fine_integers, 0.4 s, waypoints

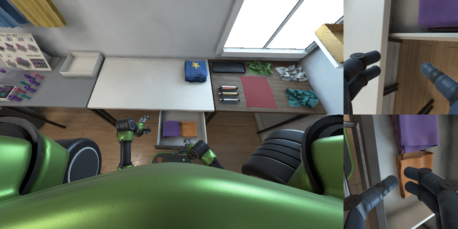R 235 -106 799, 56 18 -81, 82 -1 57, 8, tips 0 -13 145, 12 13 147, -12 12 147. L 370 169 867, 63 -31 -71, -75 1 -67, 55, tips 0 37 145, 12 -35 146, -12 -35 147. Base. Head 0 66. Camera 89 -1 1640, 41 0 -91, 0 -100 0
23523,-10578,79856,18890,19783,7865,829,0,-1276,14544,1151,1298,14668,-1152,1228,14690,36974,16891,86662,-17599,20009,-10152,5514,0,3683,14531,1151,-3546,14644,-1152,-3536,14653,0,0,0,-12,11492

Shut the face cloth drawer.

20051,-9084,79657,18845,18693,6404,0,0,-476,14547,1152,514,14675,-1152,441,14695,37027,16877,86641,-17608,20012,-10144,5485,0,3734,14550,1152,-3535,14650,-1151,-3524,14658,1,1,0,-14,11492
